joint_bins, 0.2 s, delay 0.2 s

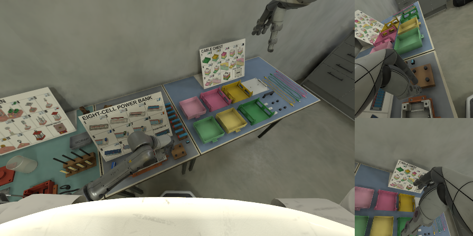R joints 69 72 -35 99 -107 89 -142, 629 -294 557, 0 0 -100, 100 0 0, 104, tips 9 -10 133, 25 112 135, 7 113 135, -11 113 131. L joints 2 27 -48 123 23 -64 9, 392 51 77, -10 -10 -99, -65 76 -1, 0, tips 17 -39 135, 17 -62 136, 6 -47 80, -11 -44 71. Torso joints 881. Base. Camera 125 1 788, 57 1 -82, 1 -100 0

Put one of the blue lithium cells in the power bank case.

128 128 128 128 128 128 128 255 128 128 128 128 128 128 128 128 128 128 128 128 128 128 128 128 128 128 128 0 128 128 128 128 128 128 128 128 128 128 128 128 128 145 83 141
